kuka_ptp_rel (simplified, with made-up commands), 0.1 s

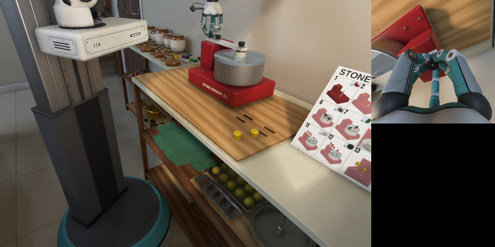R joints -73 48 73 0 59 4, 251 631 1105, 0 0 -100, 36 93 0, 21, tips 0 -19 145, 15 -9 144, 14 11 145, -4 19 144, -20 -4 145. Torso joints 854. Base. Camera 755 -560 1347, -41 75 -53, 88 48 0

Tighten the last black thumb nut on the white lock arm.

PTP_REL {A1 0.03, A2 0.05, A3 -0.05, A4 0.01, A5 0.05, A6 11.28}
GRIP(4.2)
SET_ring({ring_x -1.0, ring_y -1.1, ring_z -0.5})
SET_little({little_x 1.6, little_y -0.8, little_z -0.5})
